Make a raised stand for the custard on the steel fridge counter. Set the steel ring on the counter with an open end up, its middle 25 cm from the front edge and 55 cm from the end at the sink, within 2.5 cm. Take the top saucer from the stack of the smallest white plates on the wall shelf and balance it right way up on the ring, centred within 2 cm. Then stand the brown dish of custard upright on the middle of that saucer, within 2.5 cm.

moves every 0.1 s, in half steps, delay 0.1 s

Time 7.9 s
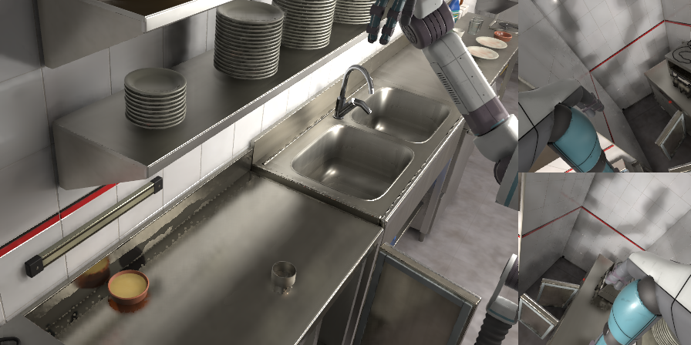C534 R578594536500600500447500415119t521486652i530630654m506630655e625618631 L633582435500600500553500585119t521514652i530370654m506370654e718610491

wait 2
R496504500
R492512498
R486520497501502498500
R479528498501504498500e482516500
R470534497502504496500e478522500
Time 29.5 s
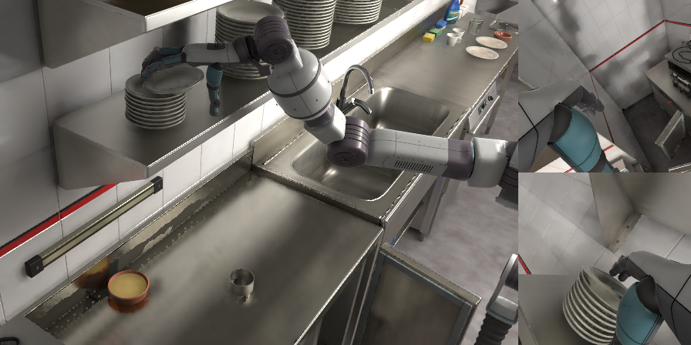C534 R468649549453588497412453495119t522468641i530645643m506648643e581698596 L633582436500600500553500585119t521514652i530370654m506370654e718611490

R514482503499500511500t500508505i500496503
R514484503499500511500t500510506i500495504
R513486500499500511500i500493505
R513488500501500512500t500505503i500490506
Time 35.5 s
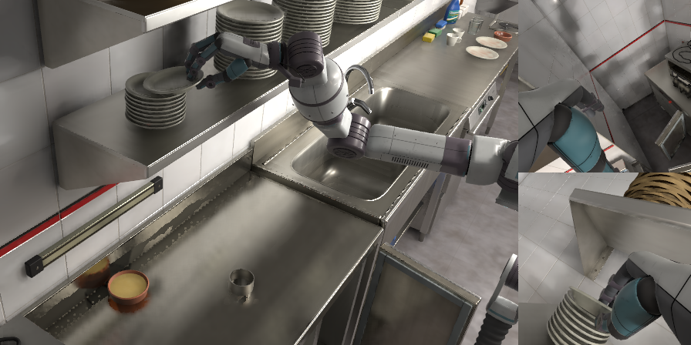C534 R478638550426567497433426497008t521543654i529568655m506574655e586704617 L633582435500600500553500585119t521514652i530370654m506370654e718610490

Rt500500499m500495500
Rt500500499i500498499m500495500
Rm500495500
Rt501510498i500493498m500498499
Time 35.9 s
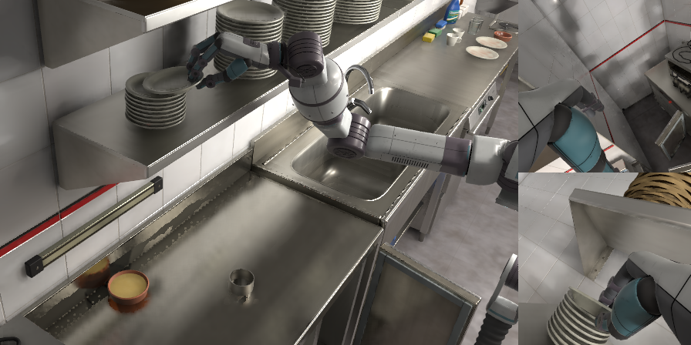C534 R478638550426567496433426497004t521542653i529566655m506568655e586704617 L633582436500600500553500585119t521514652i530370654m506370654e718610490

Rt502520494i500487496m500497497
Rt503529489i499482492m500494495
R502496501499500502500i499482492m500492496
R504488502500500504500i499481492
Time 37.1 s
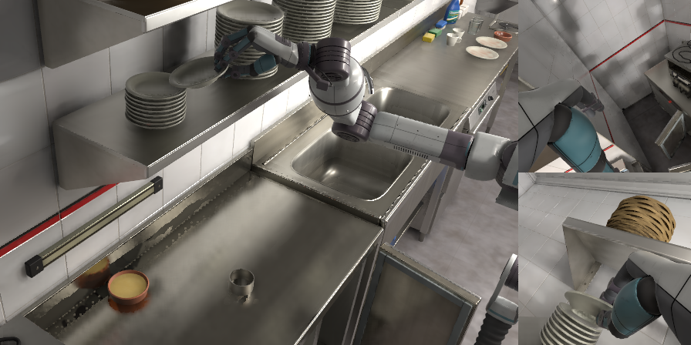C534 R495631551417555496445417497000t521546653i529564655m506568655e591699632 L633582436500600501553500585119t521514652i530370654m506370654e718610491

R594516491499498511500e562418595
R597530483499498511500
R602546474500500509500
R599558466501500507500
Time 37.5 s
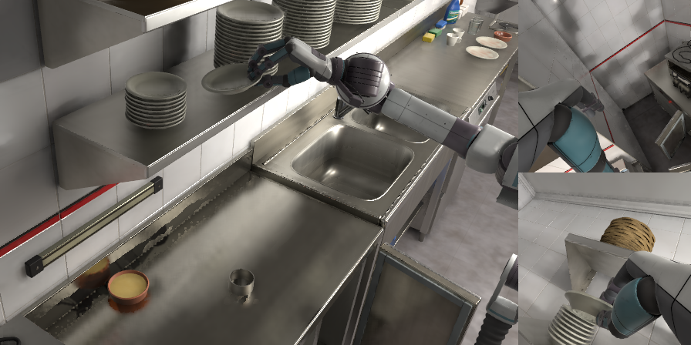C534 R515635549412547496453412498000t521546653i529564655m506568655e604683652 L633582436500600501553500585119t521514652i530370654m506370654e719609491

R594560464499500506500 L498500499
R583556467499500506500
R567544473500500504500
R537524485 L500500500
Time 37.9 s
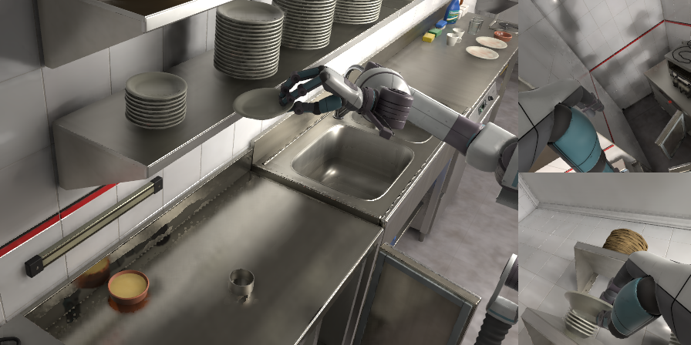C534 R533646542410542495458409498000t521546653i529564655m506568655e608679657 L633582436500600501553500585119t521514652i530370654m506370654e719609491

R512508495
hold
hold
hold
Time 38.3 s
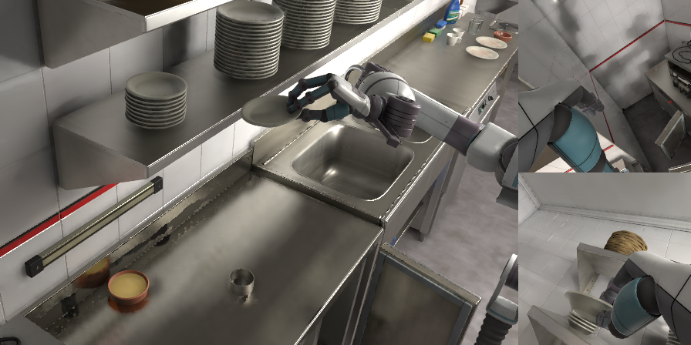C534 R536648541410543495457410498000t521546653i529564655m506568655e608679657 L633582436500600500553500585119t521514652i530370654m506370654e719609491

R501530503
R499564506
R497596510t504525491i500480491m500490495
R496606512
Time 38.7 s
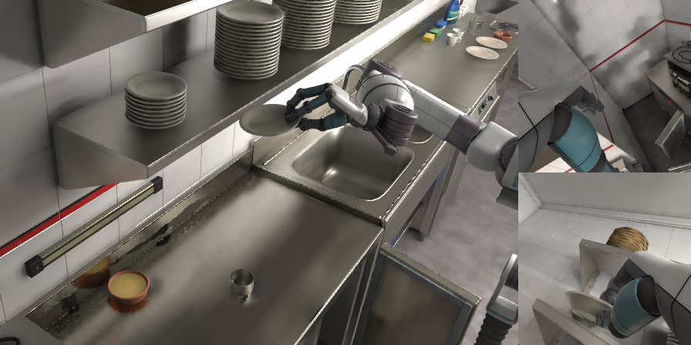C534 R536657542410542495458409498000t521546653i529564655m506568655e610677659 L633582435500600501553500585119t521514652i530370654m506370654e718610491

R496614512
R495614511
R496614509
R497614510 L501500498
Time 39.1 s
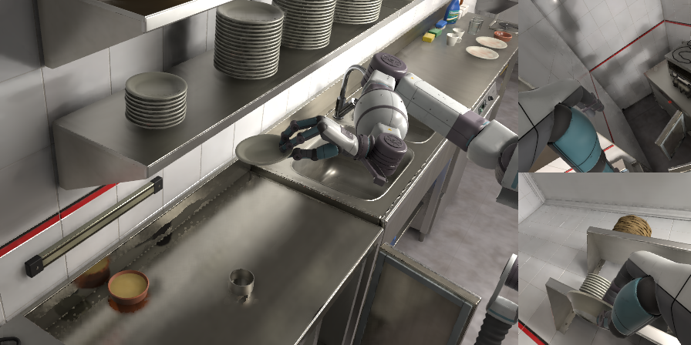C534 R535680544410542495458409498000t519546653i525564655m506567654e614674662 L633582436500600500553500585119t521514652i530370654m506370654e718610491

R497614510501502498500
R496612512
R495612515
R494612517501500498500
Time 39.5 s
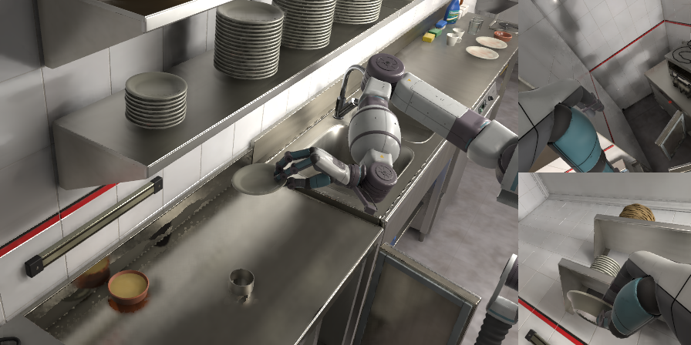C534 R534703546410543496457410498000t519546653i525564655m506567654e612674661 L633582435500600500553500585119t521514652i530370654m506370654e718610491

R495612520
R495612524
R493610528
R492610530499500497500
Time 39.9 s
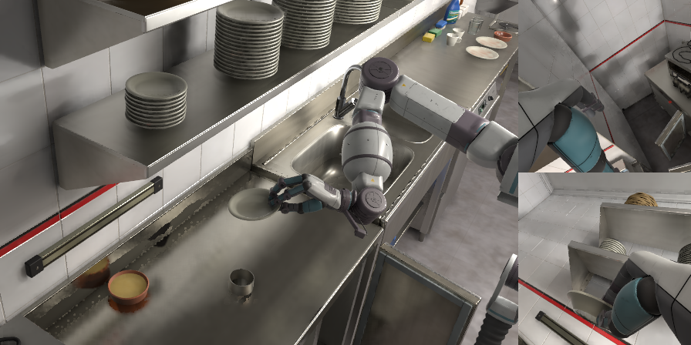C534 R533726551410543495457410497000t519546653i525564655m506567654e609677658 L633582435500600500553500585119t521514652i530370654m506370654e718610491

R494610530
R493608532
R493608532
R493608532
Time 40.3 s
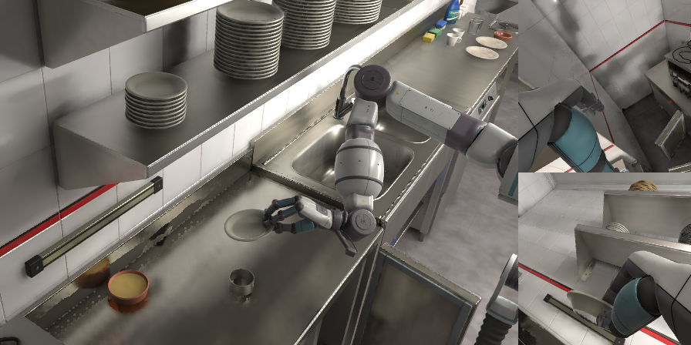C534 R532748557411544495456410498000t519546653i525564655m506567654e605682654 L633582436500600500553500585119t521514652i530370654m506370654e718610491

R493610532501502498500
R493610532
R494608530
R496606527i503479491m501492496
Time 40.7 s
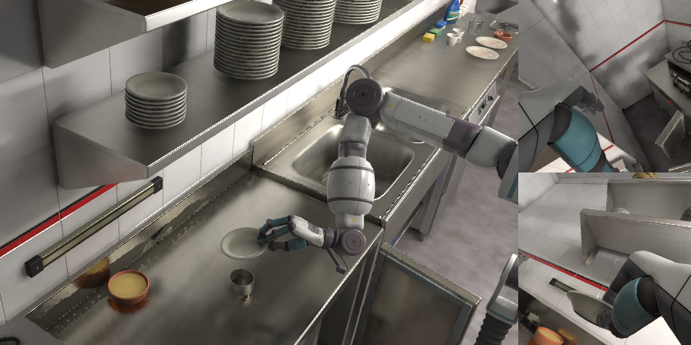C534 R530771564411545495455411498000t519546653i525564655m506567654e601690650 L633582435500600500553500585119t521514652i530370654m506370654e718610491

R497598516
R499584506
R500548500t502526490i498482492m500491495
R503518499
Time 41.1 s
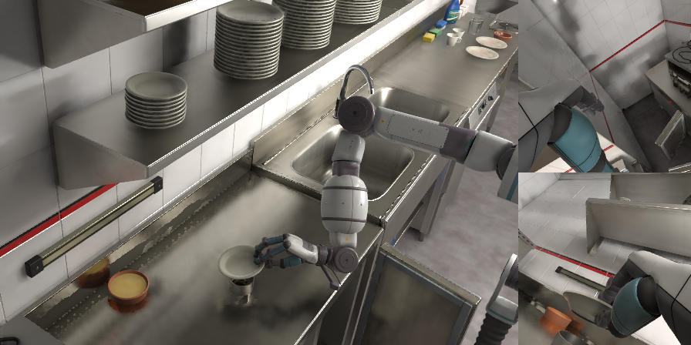C534 R530790567411545496455411498000t522545653i532563655m506568655e597702644 L633582436500600500553500585119t521514652i530370654m506370654e718610491

Rt501526490i496484493
R502498501
R499500502
R495510506497500496500
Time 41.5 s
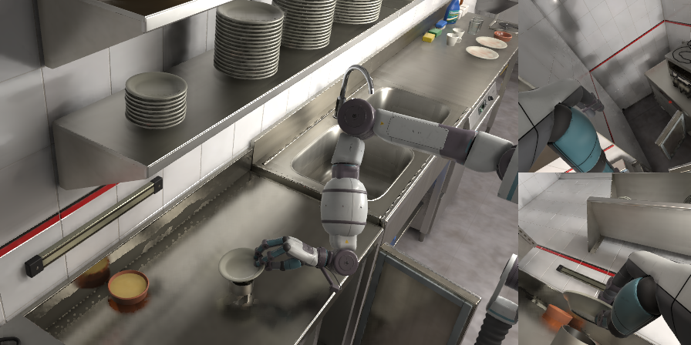C534 R530791567411545496455411498000t522546653i532564655m506568654e597704643 L633582436500600500553500585119t521514652i530370654m506370654e718610491

R495520511493500492500i497483492
R496526512492500489500
R502524505491500491500
R504522500i500481491
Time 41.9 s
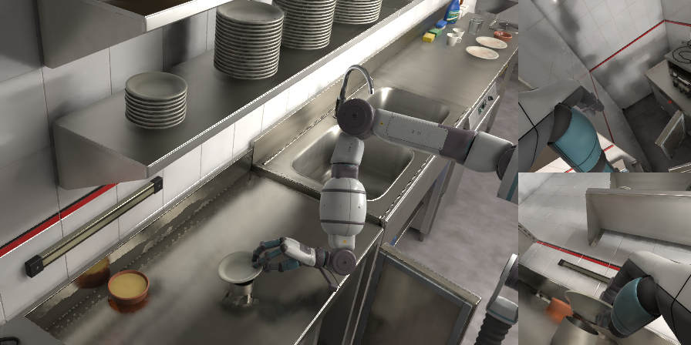C534 R529795569414550494450414502000t521546653i529564655m506568654e597704644 L633582435500600500553500585119t521514652i530370654m506370654e718610491

R507520499
R504520500
R504518500501498498500i496484493
R503516499
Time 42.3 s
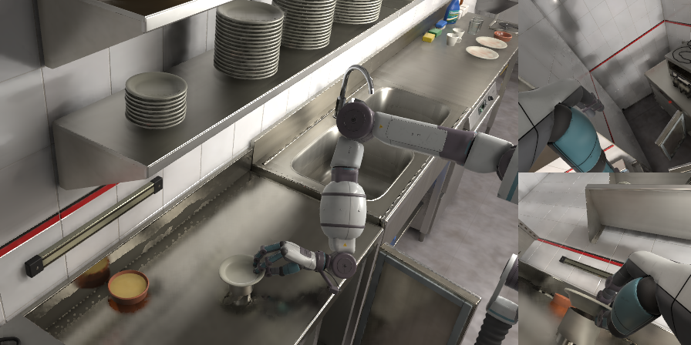C534 R530799569414551493449414503000t522545653i534562654m506568654e597706642 L633582435500600500553500585119t521514652i530370654m506370654e718610491

R504514500t501521493i496488495m500493497
Rt500507498i499496498m500498499
Rt501500500i501500500m500499500
Rt501499500m501500500
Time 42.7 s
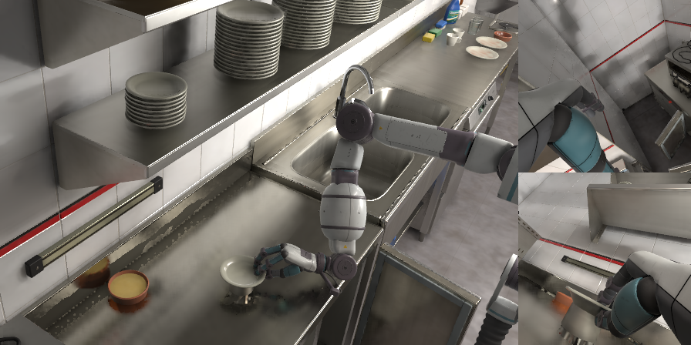C534 R531801568414551492449414503002t522544654i533564655m505569654e596708642 L633582435499600500553500585119t521514652i530370654m506370654e718610491

Ri501500500m500500499
Rt500499499i501500499m500500499
Rt500497500i501504500m500502500
Rt500494500i501509499m500506500
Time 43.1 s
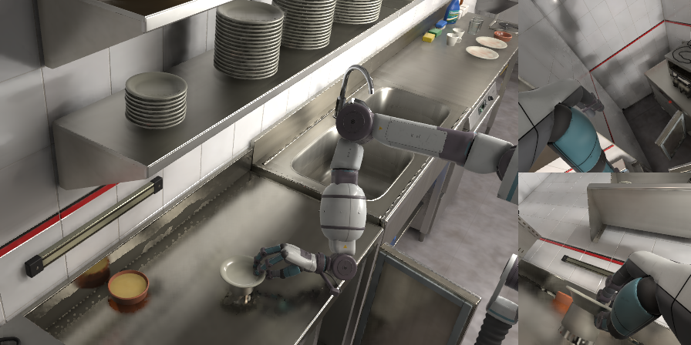C534 R531801569414551492448414503005t522543653i535566655m506571654e596708642 L633582435500600500553500585119t521514652i530370654m506370654e718610491

Rt500492500i499514499m500510499
Rt500491500i497516499m500512499
Rt499495500i497509500m500507500
Rt499499500i496503501m500502501
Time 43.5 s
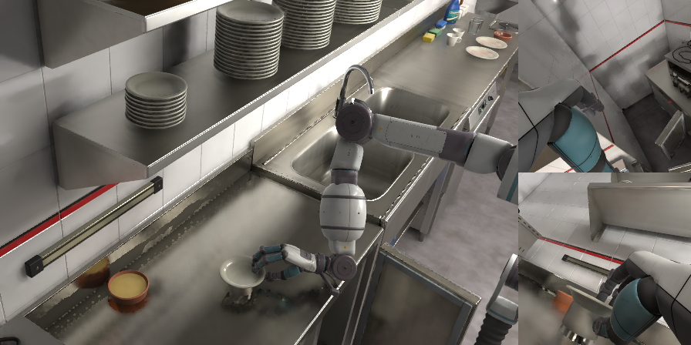C534 R531802568415552492448415503028t522534653i533582654m506582654e596708642 L633582435500600500553500585119t521514652i530370654m506370654e718610491

Rt500499500i497501501m500501501
R511498501t500496500i498504500m500504500
R524494501t500499500i500501500m500501500
R547484503501500498500t500496500i500503500m500503500
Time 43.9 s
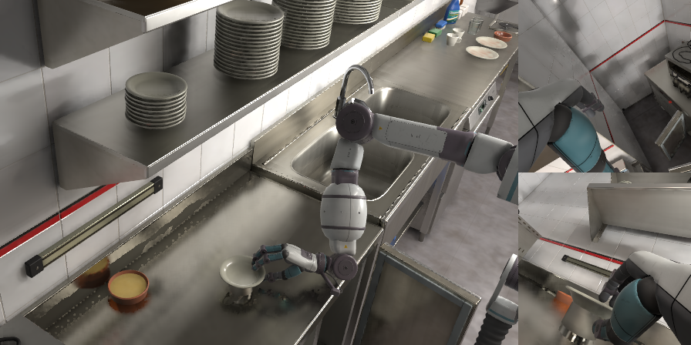C534 R532801569415552492448415503034t521531653i530585655m506585654e596708642 L633582435500600500553500585119t521514652i530370654m506370654e718610491

R561468503501500494500t500498500i500501500m500501500
R553438501505500480500t500495500i500505500m500505500
R533412501509500469500t500499500i500501500m500501500
R520400501509500464500t500497500i500503500m500503500e544376555
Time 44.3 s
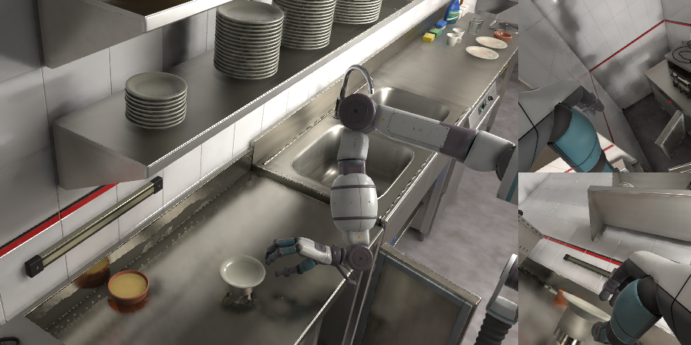C534 R542793569419559494441419501040t521528653i530588655m506588654e598700645 L633582436500600500553500585119t521514652i530370654m506370654e718610491

R515412501509498469500t500494500i500505500m500505500 Le498502499
R509446500505498480500t500491500i500509500m500509500
R503480499t500489500i500511500m500511500
R500500500499500497500t500488500i500511500m500511500
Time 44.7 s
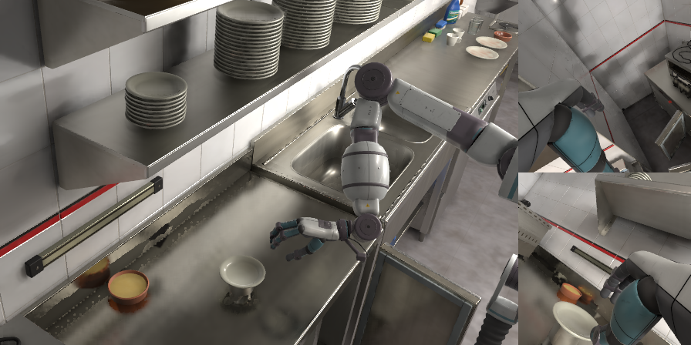C534 R546779569432573497427431496054t521521653i530595655m506595654e606679655 L634582435499600501553500585119t521514652i530370654m506370654e718610490

Rt500488500i500511500m500511500
Rt500489500i500511500m500511500
Rt500491500i500509500m500509500
hold
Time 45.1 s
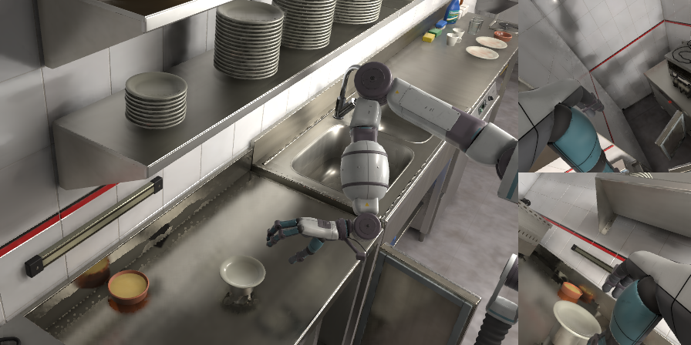C534 R545779569432573497427432497082t521507653i530609655m506610655e607678655 L633582436500600500553500585119t521514652i530370654m506370654e718610491

hold
hold
hold
R501500498
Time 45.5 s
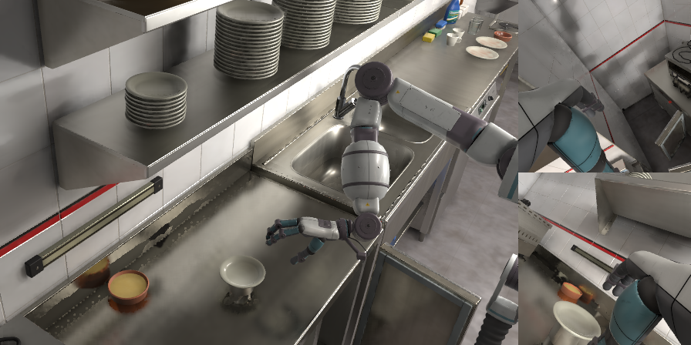C534 R546779569432573497427432497090t521503653i530613655m506613654e607678655 L633582436500600500553500585119t521514652i530370654m506370654e718610491

R501498498
hold
R484494497505498498500t501496500i500504500m500504500
R456484490512492493500t501495500i500505500m500505500
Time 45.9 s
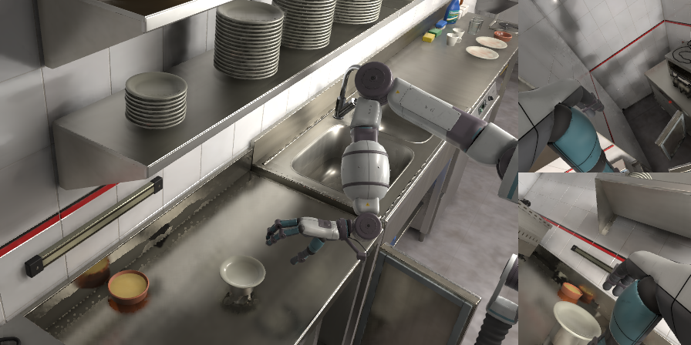C534 R546779569432573497427432496090t521503653i530613655m506613654e607678655 L633582435500600500553500585119t521514652i530370654m506370654e718610491

R426472483521488490500t500497500i500503500m500503500
R406464478527486486500t500496500i500504500m500505500
R397462474528484485500
R393458474528482485500t500494500i500506500m500506500
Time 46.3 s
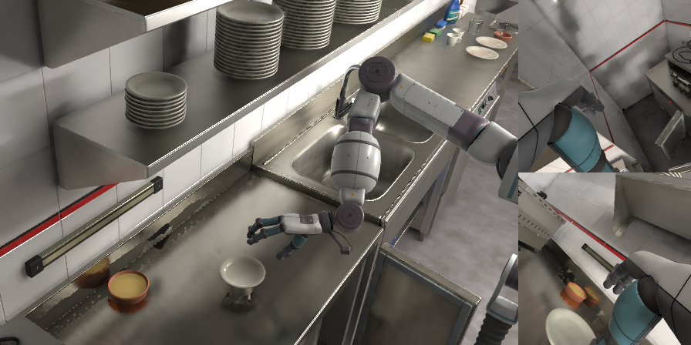C534 R530774565438578503423439480102t521497653i530619655m505619655e608675656 L633582436500600500553500585119t521514652i530370654m506370654e718610491

R393462474528482485500t500498500i500502500m500502500
R393466474527484486500t500496500i500504500m500504500
R391472473527484486500
R389476472526484488500t500494499i500506499m500506500
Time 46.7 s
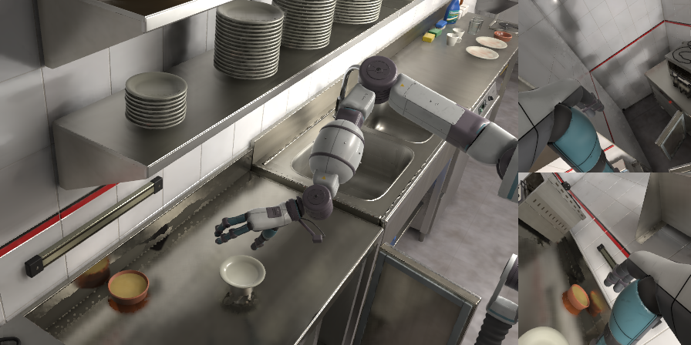C534 R509767561445583513421454461112t521492653i530625655m505624655e607674654 L633582436499600500553500585119t521514652i530370654m506370654e718610491

R389480472524484487500t500493497i500507497m500508498
R389486472521486488500t500490496i500509496m500510497
R389488472521486490500t500489495i500511494m500511495
R389492472521488490500t500492496i500507496
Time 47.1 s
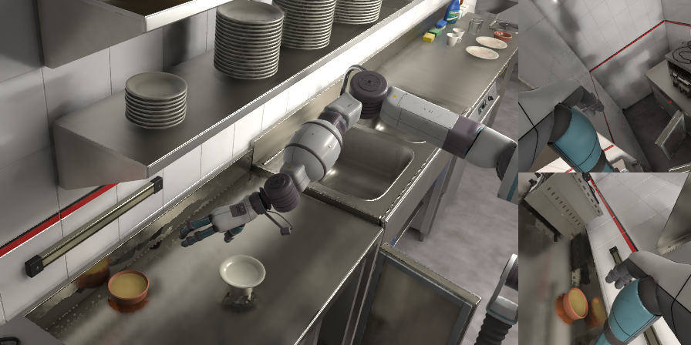C534 R487763556451584522422469446119t521482650i530633652m505634652e600684647 L633582435499600500553500585119t521514652i530370654m506370654e718610491

R388494474520488492500
R390498475520488492500
R394498475520488492500
R398496472519488494500t500500499
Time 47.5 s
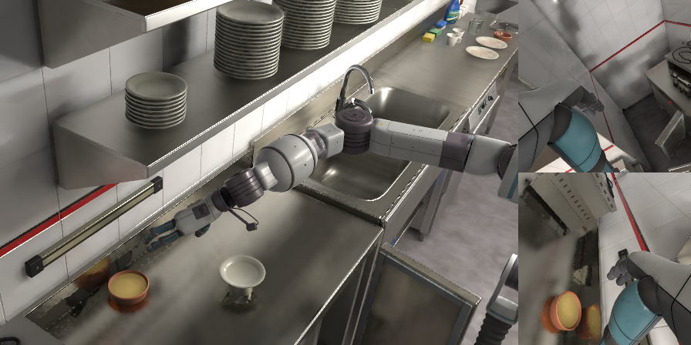C534 R465762551455584530425483436119t521477647i530638648m505640649e592709633 L633582436499600500553500585119t521514652i530370654m506370654e718610491

R404494473519490494500t500501500e468576348
R418496477518490495500e474552345
R430500479515492496500e480522350 Le499502497
R455500487512494499500e489500396
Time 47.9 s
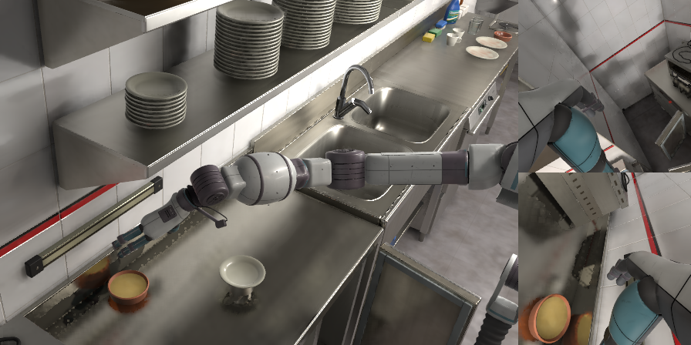C534 R446761547458583536429495429119t521477647i530638648m505640649e586725604 L633582435500600501553500585119t521514652i530370654m506370654e719609492

R482502491e494498453 L500502500e493510492
R496502498504500502500
hold
R501498503
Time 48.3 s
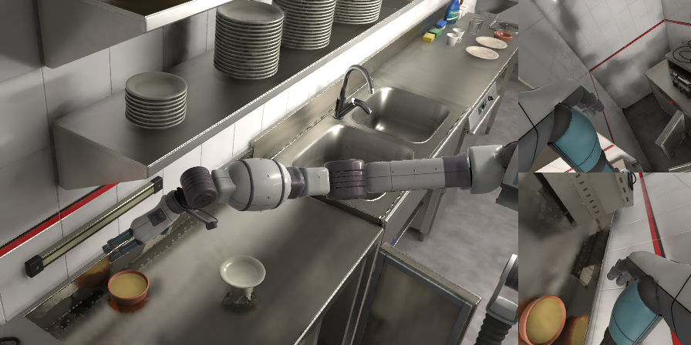C534 R442761545458582539431499428119t521477647i530638648m505640649e584725590 L633582435500600501553500585119t521514652i530370654m506370654e718610490

R502514501e501514498 L497510496e488520488
R502534496501500498500e499536497 L492534485503500499500e469552467
R499556497e496560500 L487556480e459580453
R496562496503500499500e494570504 L486564484e451592463
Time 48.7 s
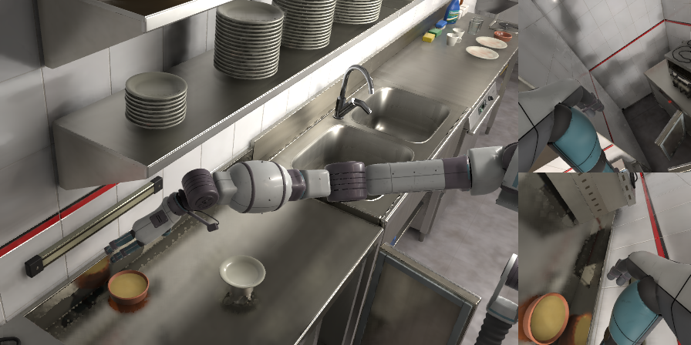C534 R443765546458582539430499428119t521477647i530638648m505640649e584728590 L633586434500600501553499585119t521514652i530370654m506370654e715614487

R496560500e496572504 L478594471504500496500e447602472
R499552502e496570504 L474618463510500494500e456596472
R501544503e497566505 L473626455511500492500e470586465
R502540496e497562505 L477612455508500493500e482574469
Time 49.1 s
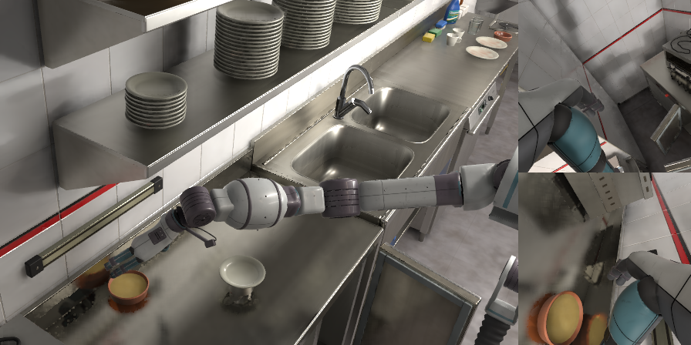C534 R442778546459582540430500428119t521477647i530638648m505640649e583743591 L627607427503600506553493585119t521514652i530370654m506370654e705636479

R501540498e498560504 L478606458507500495500e483574471
R500540500e496558503 L479598465506500496500e484572474
R499538502499500502500e496556503 L480592472506500496500e485570477
R500538500e499556502 L483590476506500496500e486566478
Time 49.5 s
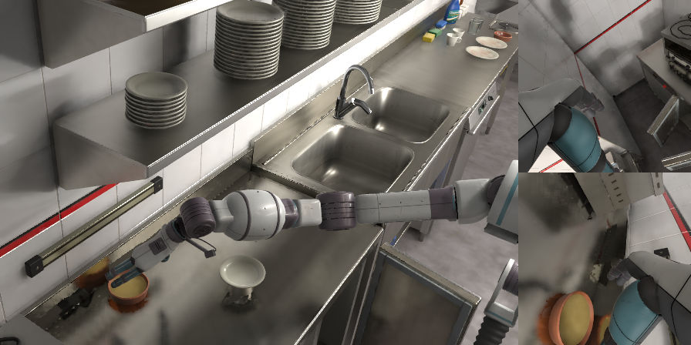C534 R442787545459582540430500428119t521477647i530638648m505640649e582755591 L623628419506599512552487584119t521514652i530370654m506370654e701652473

R500534500497500501500e498554499 L486578478e493560479
R499524497e497544496 L491556482504500497500e507532490
Re497526496 L498526490e510508498
R502498501 Le506500501
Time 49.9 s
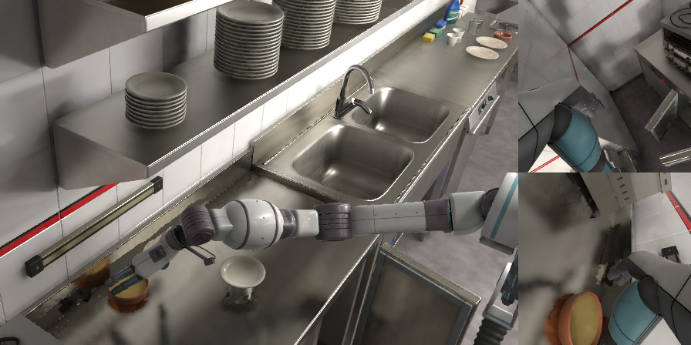C534 R442793545458582539431498428119t521477647i530638648m505640649e582766591 L620643415509598515552483584119t521514652i530370654m506370654e700663469

hold
hold
R498506499
R496508498m500499500
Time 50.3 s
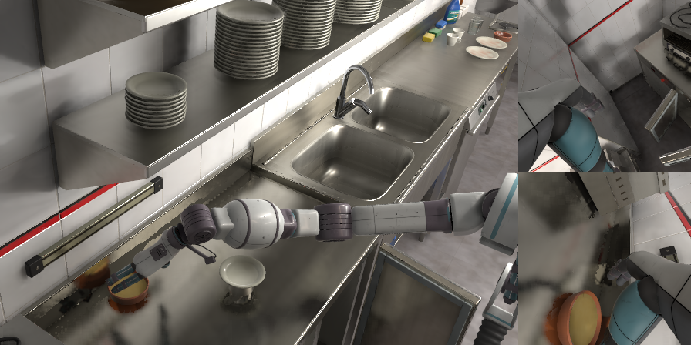C534 R442792545458582539430498428119t521477647i530638648m505640649e582767591 L621642415508599515552483584119t521514652i530370654m506370654e701663469

R488526505 L498502499
R477550515
R470564521
R471564519t500501500
